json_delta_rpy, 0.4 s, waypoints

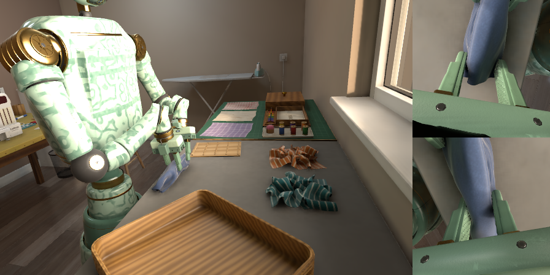R 279 35 36, 12 12 -99, 99 -3 12, 27. L 279 117 38, 10 -35 -93, -99 2 -11, 37. Base. Camera 670 -791 454, -28 90 -33, 96 27 -8

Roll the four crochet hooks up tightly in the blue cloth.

{"right": {"position": {"x": 15.2, "y": -0.6, "z": 18.2}, "rotation": {"roll": -0.4, "pitch": 0.9, "yaw": 0.0}, "grip": 0.23}, "left": {"position": {"x": 14.7, "y": -0.5, "z": 18.1}, "rotation": {"roll": -0.2, "pitch": 1.0, "yaw": 0.0}}, "base": {"forward": 0.1, "left": -0.1, "turn_left": 0.0}}
